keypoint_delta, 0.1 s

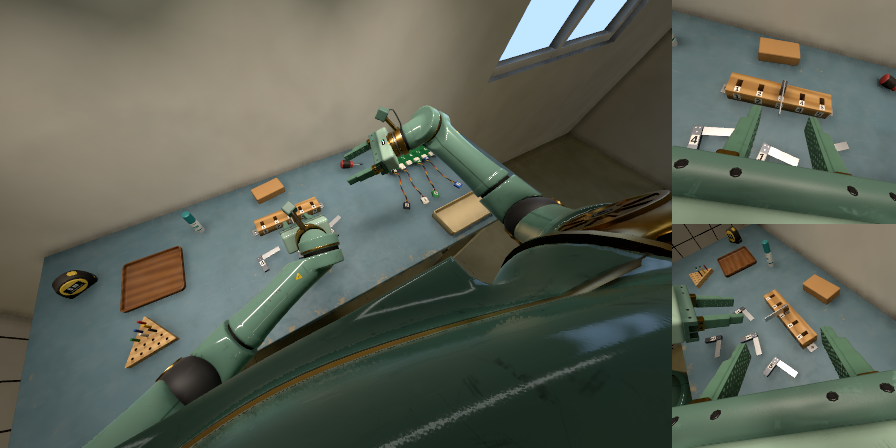R 40 430 460, -83 55 -5, -6 -1 100, 80. L -108 513 339, -38 58 72, 88 0 47, 50. Camera 656, 0 84 54, 100 0 0

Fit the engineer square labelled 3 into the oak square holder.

done
